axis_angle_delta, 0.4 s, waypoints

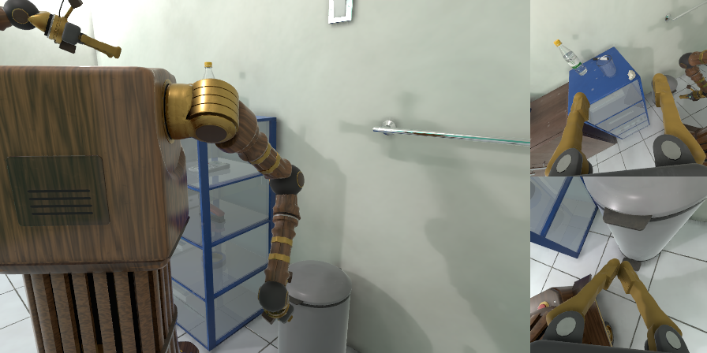R 184 -396 354, 65 -14 -75, -56 -75 -34, 0. L 369 71 1091, 48 -80 -36, -87 -48 -8, 100. Camera -634 -311 994, 96 -5 -26, -5 -100 0

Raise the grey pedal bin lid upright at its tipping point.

right position: 2.4 -0.9 -2.5; rotation: -0.90 0.13 -0.42 1.2
